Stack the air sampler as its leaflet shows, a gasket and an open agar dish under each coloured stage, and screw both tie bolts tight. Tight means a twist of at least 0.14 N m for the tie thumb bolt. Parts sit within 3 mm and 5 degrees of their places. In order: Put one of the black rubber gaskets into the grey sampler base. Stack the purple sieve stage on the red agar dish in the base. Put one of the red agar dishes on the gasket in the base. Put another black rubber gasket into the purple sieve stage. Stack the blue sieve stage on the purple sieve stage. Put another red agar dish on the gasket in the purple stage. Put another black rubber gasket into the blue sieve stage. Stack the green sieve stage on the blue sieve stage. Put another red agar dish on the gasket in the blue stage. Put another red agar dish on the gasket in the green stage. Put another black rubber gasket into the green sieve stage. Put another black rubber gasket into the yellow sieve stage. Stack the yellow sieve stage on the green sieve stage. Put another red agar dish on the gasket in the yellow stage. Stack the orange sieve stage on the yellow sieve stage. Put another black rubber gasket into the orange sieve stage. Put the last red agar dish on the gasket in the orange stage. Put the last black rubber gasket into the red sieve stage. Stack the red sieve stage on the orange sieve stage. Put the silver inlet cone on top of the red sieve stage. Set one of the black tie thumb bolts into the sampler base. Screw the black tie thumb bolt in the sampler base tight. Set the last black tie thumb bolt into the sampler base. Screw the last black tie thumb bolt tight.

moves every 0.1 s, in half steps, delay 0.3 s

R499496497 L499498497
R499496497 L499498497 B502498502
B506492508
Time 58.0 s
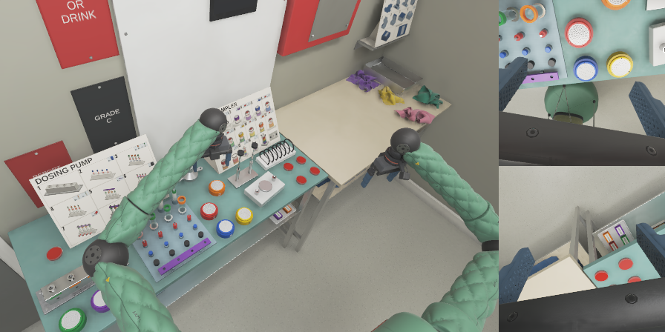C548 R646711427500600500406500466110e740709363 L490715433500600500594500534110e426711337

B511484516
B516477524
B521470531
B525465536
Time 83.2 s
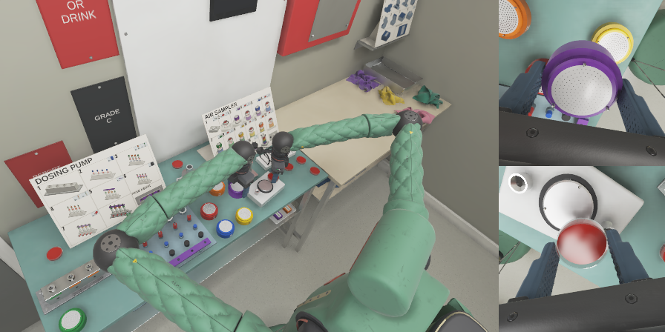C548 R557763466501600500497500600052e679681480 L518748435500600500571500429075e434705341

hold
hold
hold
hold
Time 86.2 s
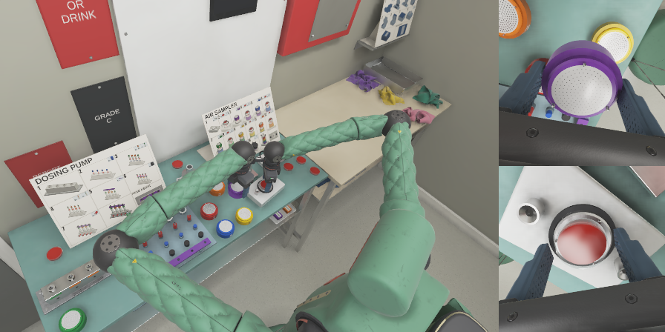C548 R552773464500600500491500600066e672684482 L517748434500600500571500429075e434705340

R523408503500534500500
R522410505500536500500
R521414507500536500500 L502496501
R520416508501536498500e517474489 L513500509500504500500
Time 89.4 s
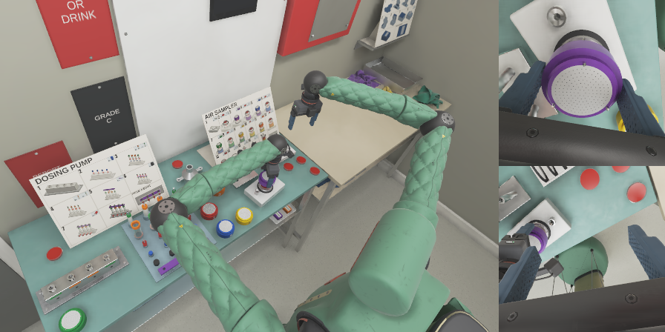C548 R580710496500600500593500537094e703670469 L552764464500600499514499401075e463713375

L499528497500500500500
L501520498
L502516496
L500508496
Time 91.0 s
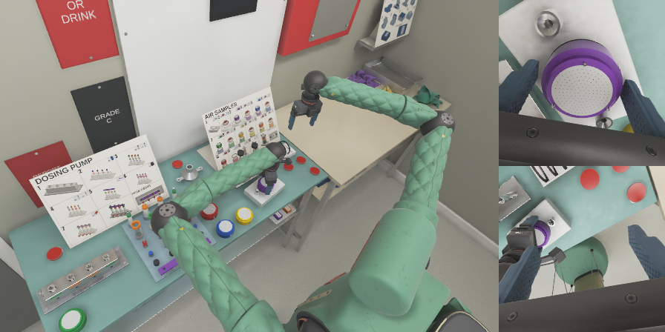C548 R580710496500600500593500537094e703670469 L552775464500600500513500401088e463718374

R509534539490526497500 L500450496500494500503
R508536540488530496500 L495436488500488500500
R507536538488532498500 L486428479500484500500e489468492
R507534535489532499500 L474430464500480500500e476464481
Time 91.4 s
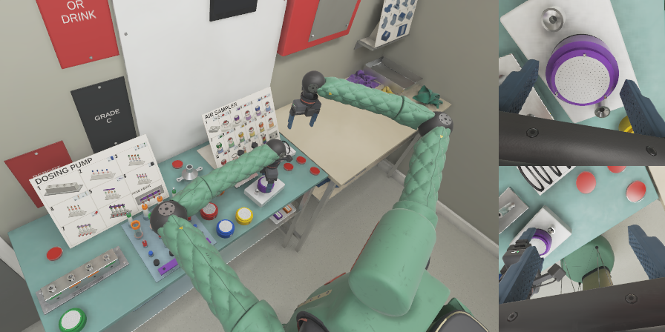C548 R582715502501600495596500526094e702671469 L552769464500600500515500401088e463716374

R507532533489534499500e481510510 L467440451500478500500
R506534532488534501500 L456462441500476500500
R503532533487532502500 L450478436500476500500
R506538532487532502500 L448498432498476499500
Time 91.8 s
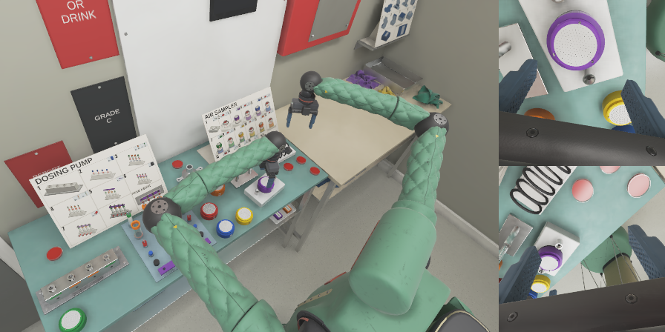C548 R583723511501599486600500505094e700674471 L549757460500600500526500403091e459708371

R505534530489532503500 L451508434498476499500
R505536530489534503500 L451516434500474500500
R504536527488532505500 L450520431500474500500
R502536526487532507500 L449522433500474500500
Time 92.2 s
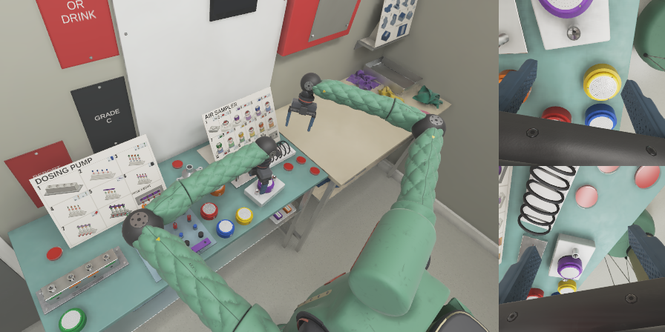C548 R584732519494597476597500477094e700677472 L537752445500600500545500411091e447706359

R501536523486532506500 L451522434498474499500e461516437
R501540521485530508500 L453522435498476499500
R501542521486530510500 L452522437500476500500
R501544521487530511500e495520504 L450524436500476500500
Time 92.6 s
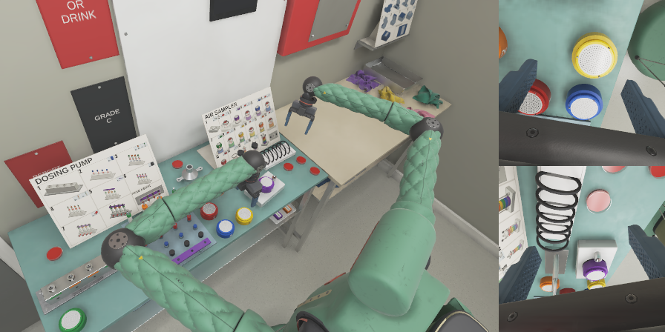C548 R585741526483594469588500453094e700682473 L526757431500600501562501422091e437710344

R498546517487530511500 L450522436500478500500
R496544512489528512500 L456520441500482500500
R498546508489526512500 L462518448497484501500
R500538504493518510500 L473512461497488501500
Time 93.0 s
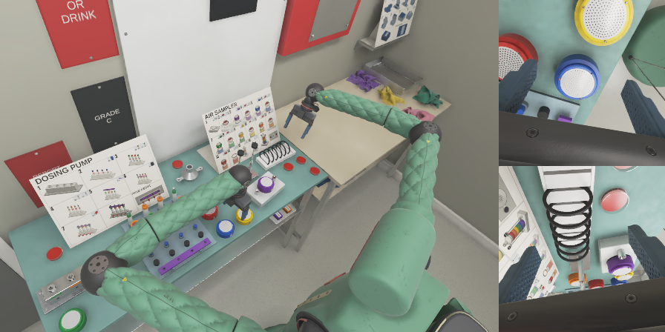C548 R585750531471589464577500436094e702686473 L516762418500600501574500433091e428713328

R499530502496512507500 L481508472500494500500
R498514499 L490502486
L497500494500498500500
R500496496500500500500
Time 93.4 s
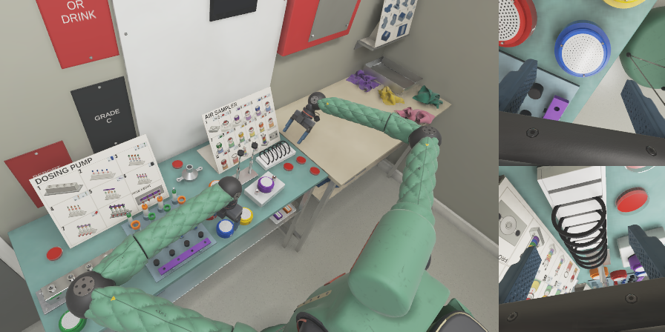C548 R584761533456583464563500423094e704692472 L508767407500600500582500443091e423716315

R500496496
L499496497
hold
R501494498
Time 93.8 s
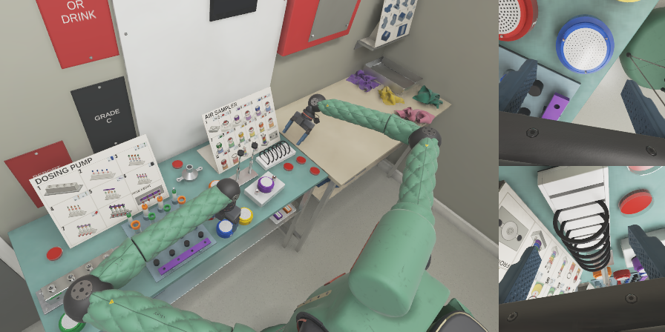C548 R584763533455582465562500422094e705693472 L507767406500600500583500444091e423717312

R502494496
L501496498
hold
hold
hold
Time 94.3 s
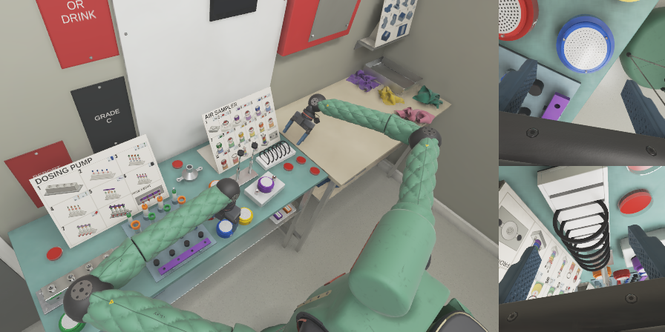C548 R584763533455582464562500422094e705693472 L507767406500600500583500444091e423716312

R495516493 L504512502
R488538489 L509530509e508514520
R482554486 L511548513
R482556484 L510558512
R487538486 L504552505
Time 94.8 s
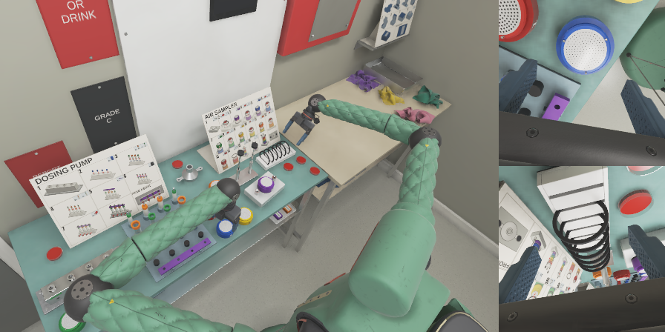C548 R584764533455582464562500422094e705693472 L507768407500600500583500444091e423717313

R492518489500500500477 L503542499
R497506492 L502528496
L500516496
R499496497
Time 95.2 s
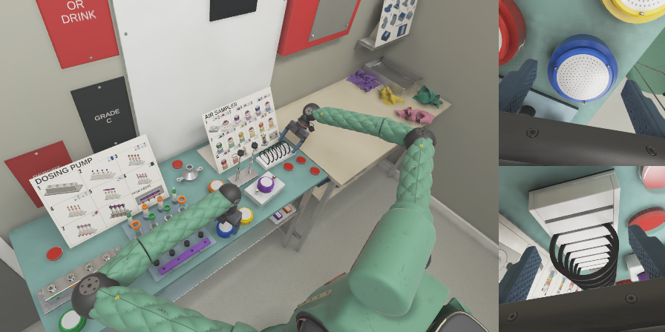C548 R580776530455582464562500422094e702696474 L509780409500600500583500444091e424723316

hold
L500498500500500500477
hold
L499500497
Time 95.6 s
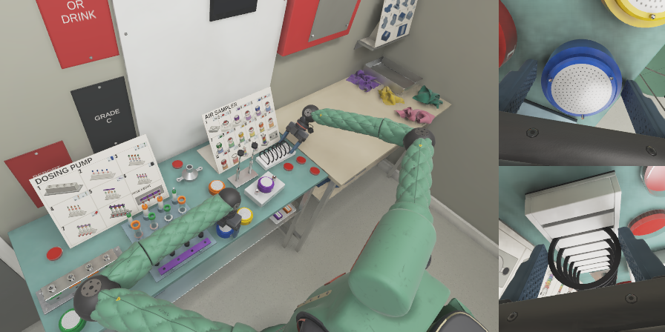C548 R580777530455582464562500422075e701696474 L509785409500600500583500444091e425725315

hold
hold
hold
R501482498 L501488498
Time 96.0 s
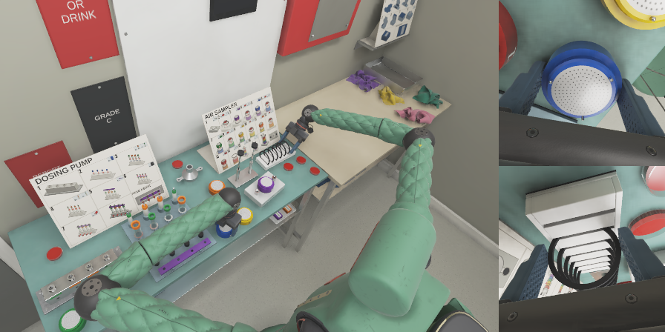C548 R580777530455582464562500422075e701696474 L509785409500600500583500444075e425726316

R502464496e489486503 L500474500
R509442496505498494500 L501456507
R516422495511496488500 L500444518500498500500e505472525
R520410488516492482500 L491432534500494500500e509466534
R521404482519490476500 L483430545500494500500e507464533
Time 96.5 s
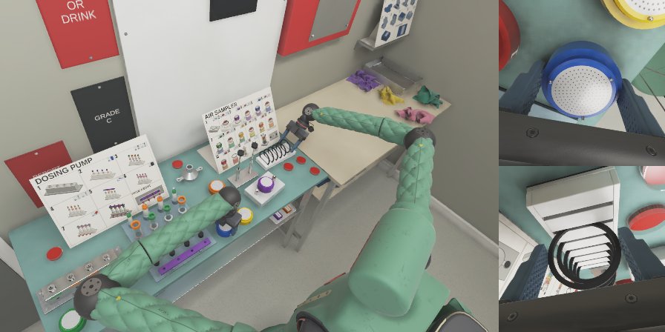C548 R580774530455582464562500422075e702695474 L509783410500600500583500444075e425725316

R513406471523488474500 L473436556500494500500
R503416459523488474500 L465444563502494501500
R494424447524490472500 L457454570502492501500
R486438441525490474500 L454466566500492500500
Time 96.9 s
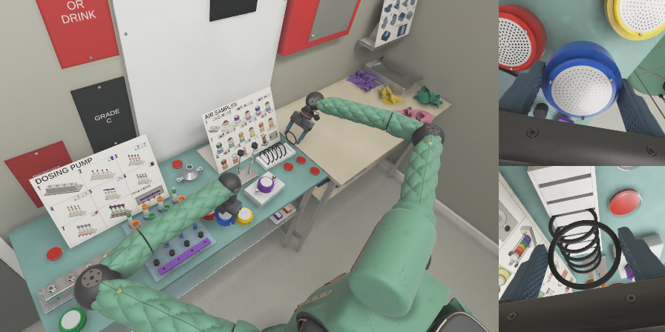C548 R584756528468591472566501425075e706687471 L507769417500600500584500446075e426717321

R480450435526488475500 L453472564502494501500
R477462432525488474500e456454511 L457480557502496501500
R471470431525490474500e448450513 L469488542502496501500
R468476431525490477500e441452514 L477492526
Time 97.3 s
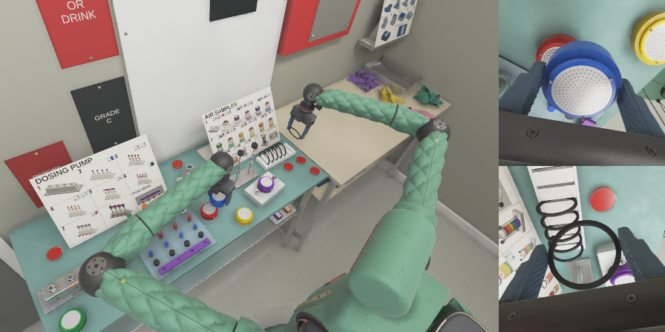C548 R583740518488599489572501431075e705679470 L498760432500600499587499451075e428712328

R467482429527488478500 L487494511
R465486430527490478500 L497496501
R464490431529490479500
R464496431529490479500e409450514
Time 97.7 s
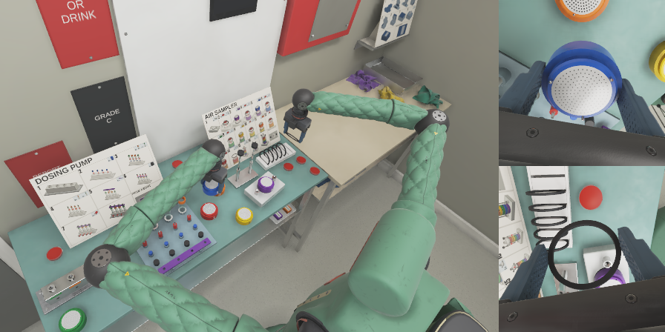C548 R578734505505600506577500436075e697669471 L491757442500600500588500453075e430710332

R464504431528490481500e401450512
R461514432528490481500e392458512
R460526434528488481500e379466511
R462536439528490481500e373474510
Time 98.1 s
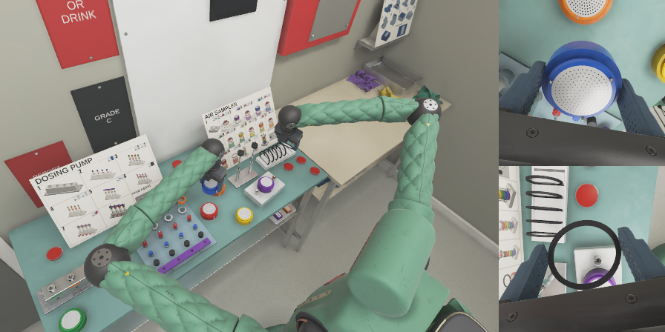C548 R570732489521593531582500443075e683658473 L490757443500600500588500453075e430710332

R463550445530490482500e364486510
R466562453531490484500e358502509
R470570462530490486500e359518507
R475570471525490486500e371528505
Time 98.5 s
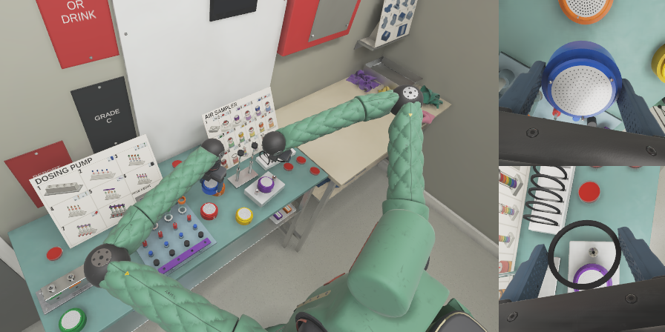C548 R561738475530579553587500450075e659649474 L490757443500600500588500453075e430710332

R483560480518494491500e402532503
R491540486511496497500
R497518492
R502504496501500498500
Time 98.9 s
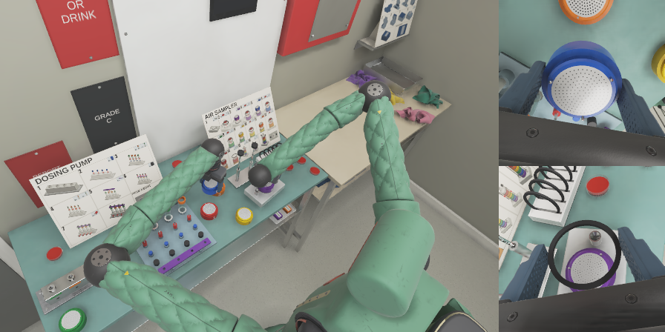C548 R555752467534564569590500456075e630650475 L490757443500600500588500453075e430710333

hold
hold
hold
hold
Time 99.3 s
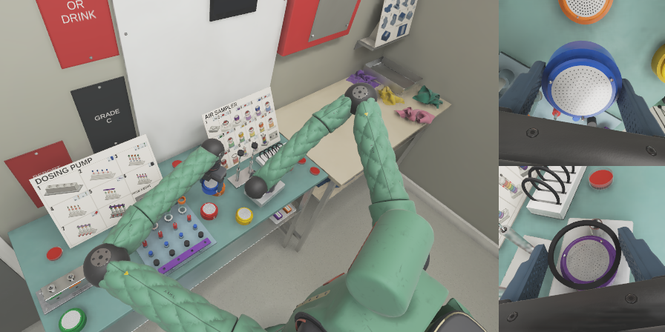C548 R553760465534558575591500459075e622653475 L490757443500600500588500453075e430710332

R501498498
L503498499
R501498498
hold
hold
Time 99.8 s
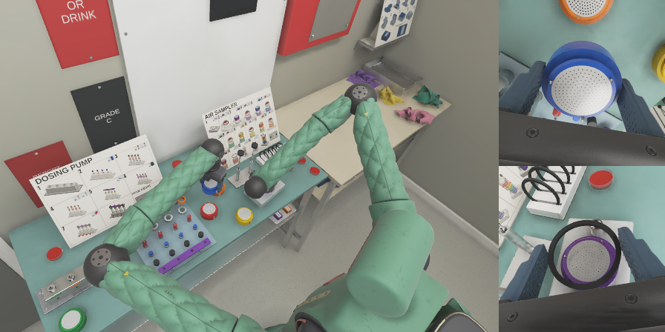C548 R553760465534557574591500458075e622653475 L490757443500600500588500453075e430710332

hold
R501512498
R502526501
R502528501
R501522498
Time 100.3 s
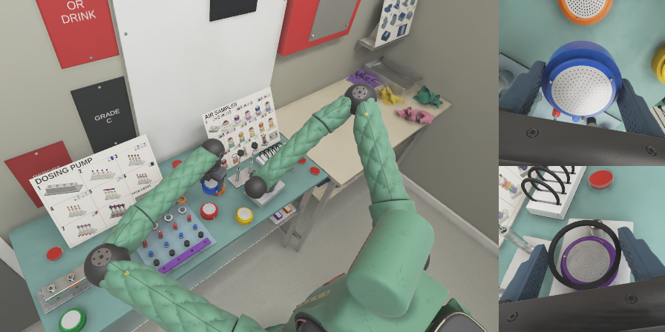C548 R553760466534557574591500458075e622654475 L491758443500600500588500453075e430710333

R502516496502500501500
R502512496
R499508497
R499502497500500500514e487506500
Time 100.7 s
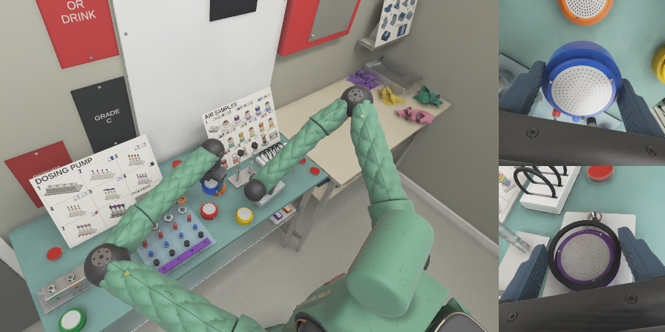C548 R553766466534557574591500458075e620658477 L491758443500600500588500453075e430710333

R501498498500500500513 L499496497
hold
hold
hold
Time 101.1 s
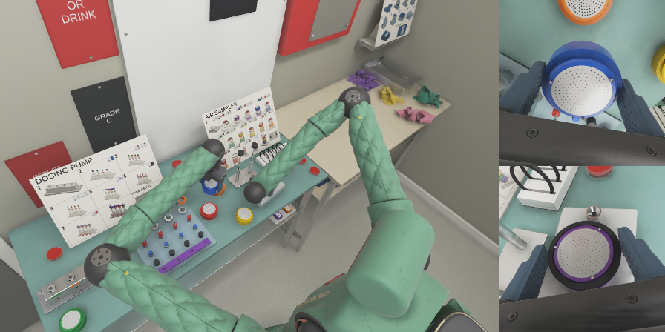C548 R553769466534557575591500458076e619659477 L491757443500600500588500453075e430710333

hold
R499484497
R499466497498498499500
R501448498492492503500
R502436501486486506482e565466496
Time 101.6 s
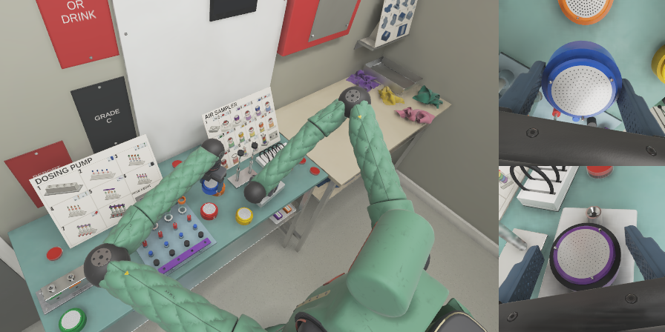C548 R553768466534557575591500458088e619659477 L490757443500600500588500453075e430710333

R505430507480480508500e590464495
R508426515477476509500e613474496
R513430523476474508500e624488495
R518438530475474505500e633526504
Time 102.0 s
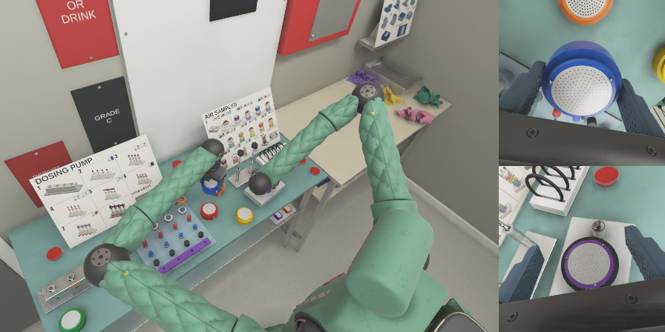C548 R553757467527564572594499466084e629652476 L490757443500600500588500453075e430710333

R524450537475474505500e634568511
R527460543476474503500e630584511
R532468546477472501500
R533474549477472501500
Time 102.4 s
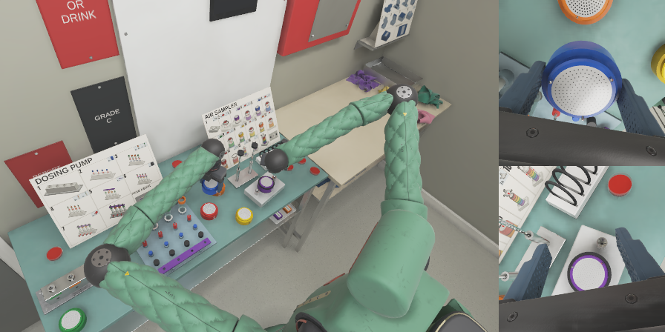C548 R556742473510578562599499485070e658650475 L491757443500600500588500453075e430710333

R535478550479472501500
R538484553480470499500
R540494557479468496500
R541506555480470494500e547534488
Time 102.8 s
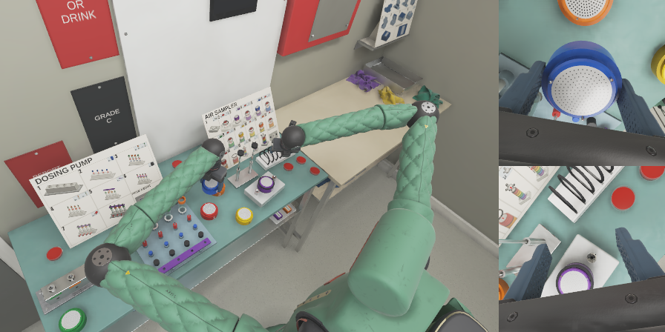C548 R563737483498587549600500504070e686664474 L491757444500600500588500453075e430710332

R539520554480470494500e534528491
R537530551481470493500e522524496
R533546540482470491500
R529560531482470491500
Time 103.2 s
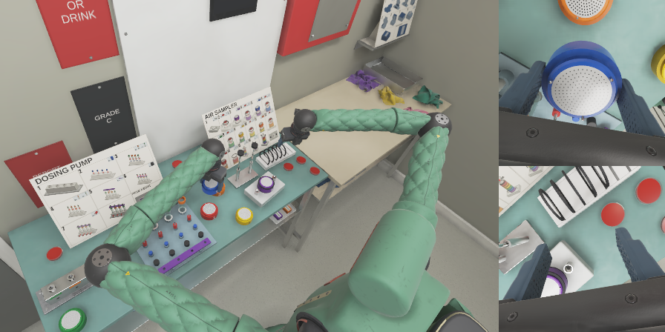C548 R572737497490595531595500530070e702673470 L491757443500600500588500453075e430710332

R522574523482470491500
R517580515483470489500e473514517
R511582506486472488500e462508521
R507580499488474489500
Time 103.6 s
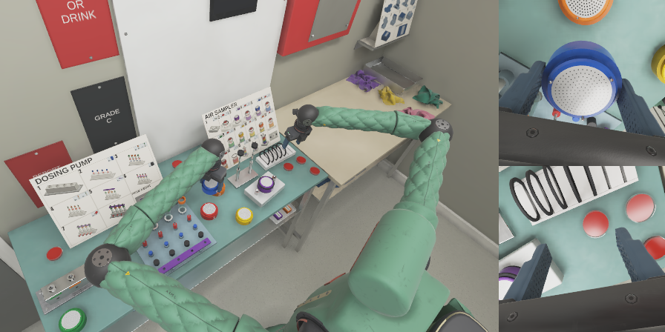C548 R579749506491599515586500551070e707679469 L490757443500600500588500453075e430710332

R505564496490480493500e464524522
R502544496494486495500e472532519
R502520496497492496500
hold
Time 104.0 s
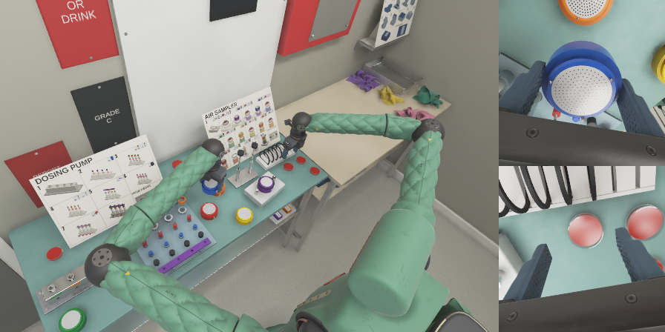C548 R581766508497600503575500566070e702683472 L490758443500600500588500453075e430711332

hold
hold
hold
hold
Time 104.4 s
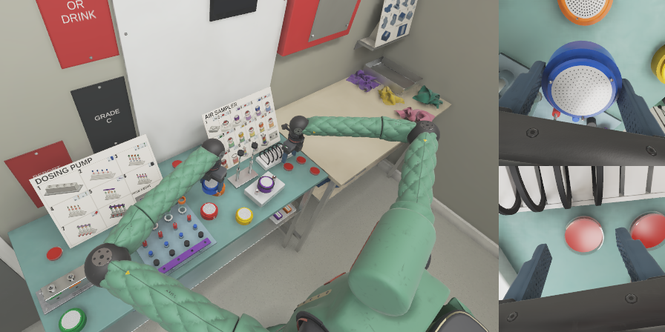C548 R582773508500600500570500572070e701687473 L491757443500600500588500453075e430710332

R506514492
R512532486
R513542484
R509544487
R505534491
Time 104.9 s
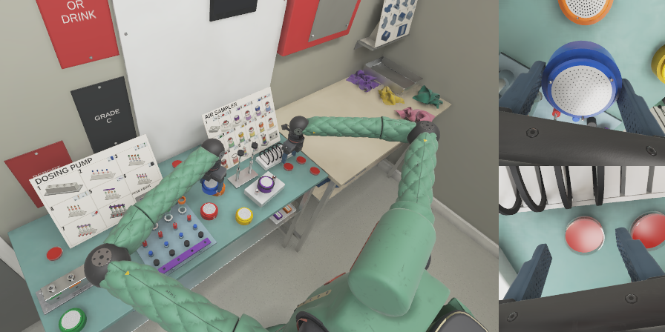C548 R582774507500600500570500572070e701687473 L490757443500600500588500453075e430710332

R502518496
R502506496
hold
hold
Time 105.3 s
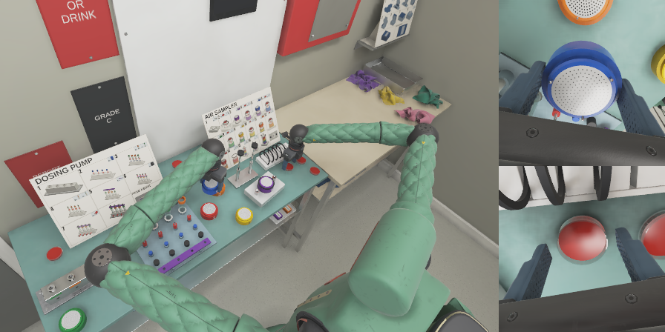C548 R584783505500600500570500572070e702691473 L491757443500600500588500453075e430710332

R499496497500500500478
hold
R499498497
hold
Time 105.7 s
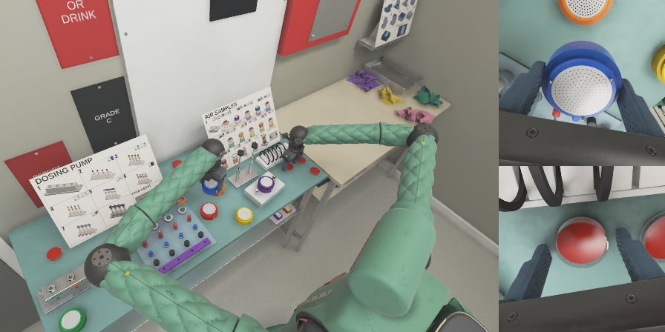C548 R584785505500600500570500572070e702691473 L491757443500600500588500453075e430710332

hold
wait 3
R498484495 L505482498
R497468489500502500500 L512470502
R489450474500506500500e489484503 L529464506
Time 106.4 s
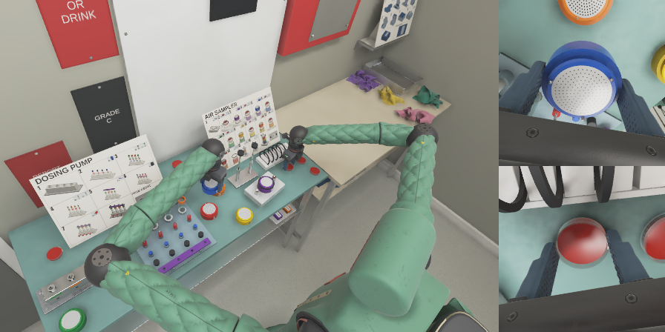C548 R584785505500600500570500572053e701691474 L491757443500600500588500453075e430710332

R481438459500510500500e484476505 L544464511e519484541
R471428444500514500500e476474508 L552468513
R460426434500518500500e465470511 L551478515
R449436428500520500500 L539488511
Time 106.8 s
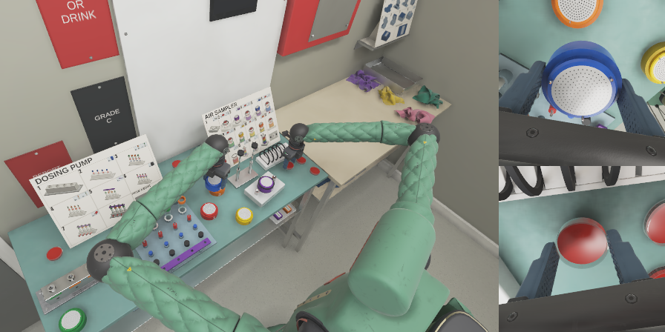C548 R583779502500600500571500570053e702689473 L494753444500600500588500453075e431708335

R442446425500520500500 L526490507
R437456422498520499500 L513494500
R434468423498518499500e423468523
R432480422500518500500e416466522 L502496496
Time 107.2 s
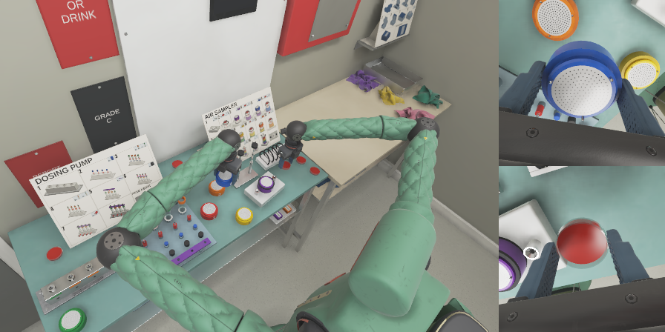C548 R575765489500600500580500560053e698683474 L504749448500600500588500453075e435705342

R435488430500516500500
R451496447500510500500
R465498464
R483498480499502502500
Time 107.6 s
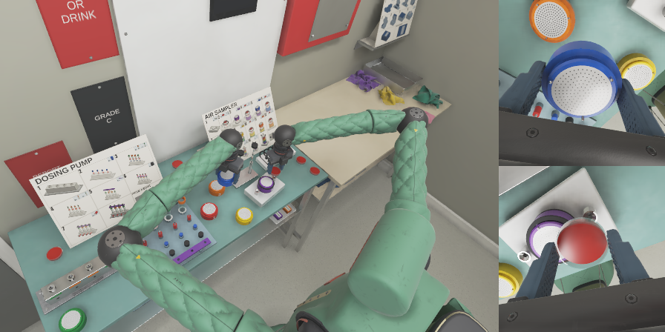C548 R559758471500600500589499546053e683675478 L506748449500600500588500453075e436705344

hold
hold
hold
R499496497
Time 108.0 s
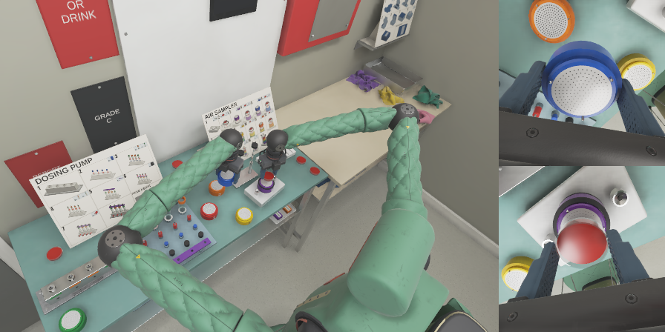C548 R552758464500600500590500543053e674673480 L506748449500600500588500453075e436705344

hold
hold
L499496497
hold
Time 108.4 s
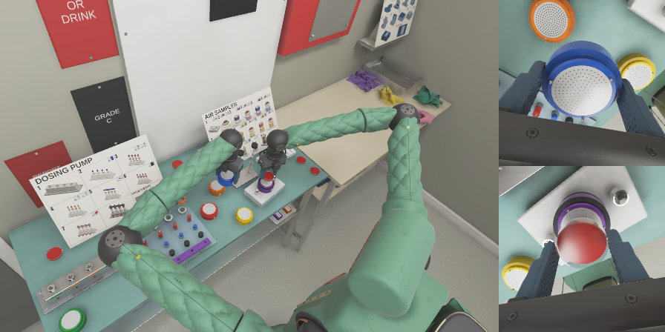C548 R552758464500600500590500543053e674673480 L506748449500600500588500453075e436705344

hold
R499512497 L500496496
R499528497
R499530497e483512507
R499524497
R502518496
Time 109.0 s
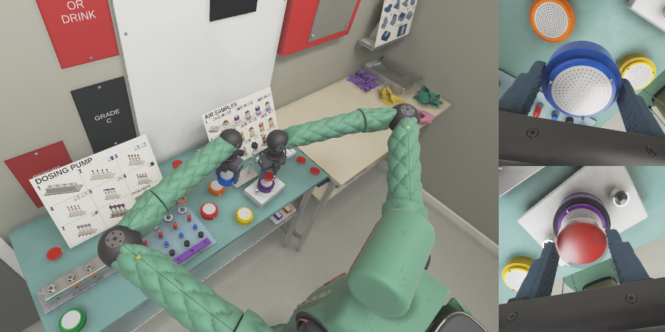C548 R552759464500600500590500543053e674674480 L506748448500600500588500453075e436705344

R502514496
R499506497
R499502497500500500514
L499496497
